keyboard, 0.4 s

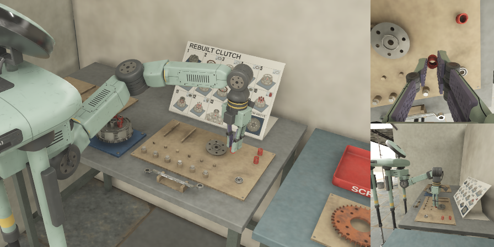R 183 770 1108, 1 100 1, 72 0 -70, 16. Base. Camera 856, 1 53 85, 100 -3 0

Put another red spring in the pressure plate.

> a89 r14 w25 e6 x5
